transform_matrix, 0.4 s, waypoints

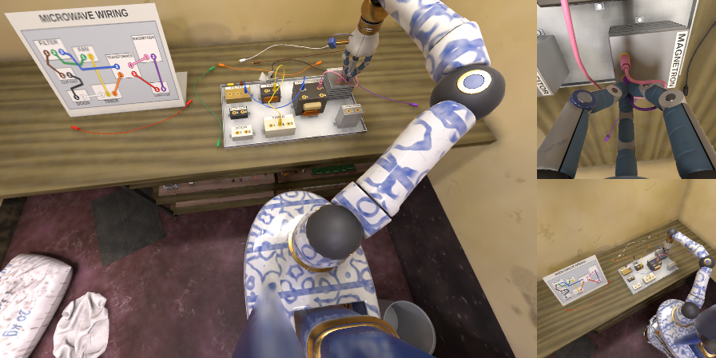R 577 -207 961, 7 -6 -100, 83 -55 9, 0, tips 0 -6 147, 8 6 147, -7 4 147. Base. Head -7 66. Camera -1 144 1454, 41 -5 -91, -12 -99 0
matrix: 0.556 0.828 0.069 0.577 0.831 -0.553 -0.060 -0.207 -0.011 0.090 -0.996 0.961; gripper: 0.000; thumb: 0.000 -0.006 0.147; index: 0.008 0.006 0.147; middle: -0.007 0.004 0.147
base: 0.000 0.000 0.000
head: -0.120 1.149

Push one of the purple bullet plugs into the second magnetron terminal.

matrix: 0.556 0.829 0.069 0.578 0.831 -0.553 -0.059 -0.207 -0.011 0.090 -0.996 0.960; gripper: 0.012; thumb: 0.000 -0.017 0.146; index: 0.015 0.009 0.146; middle: -0.015 0.008 0.146
